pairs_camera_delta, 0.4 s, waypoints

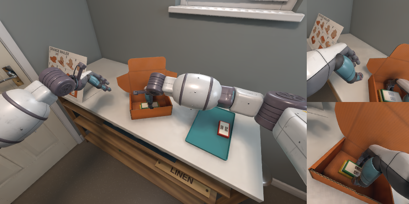R -23 13 797, 0 75 67, -15 -66 74, 50, tips 22 21 153, 30 92 155, 6 92 155. L -257 -88 698, 60 31 73, 48 59 -65, 34, tips 21 -31 153, 30 -85 154, 6 -86 154. Base. Head -2 42. Camera 1464, 0 -75 -67

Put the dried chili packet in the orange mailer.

R: position x=+14 y=-53 z=-49 rotation rx=-0.3 ry=-1.2 rz=-0.9 grip=+15 thumb thumb_x=+0 thumb_y=-8 thumb_z=+0 index index_x=+0 index_y=+10 index_z=+0 middle middle_x=+0 middle_y=+10 middle_z=+0 | L: position x=+0 y=+0 z=+0 grip=+1 thumb thumb_x=+0 thumb_y=+0 thumb_z=+0 index index_x=+0 index_y=+0 index_z=+0 | base forward=+0 left=+0 turn_left=+0.0
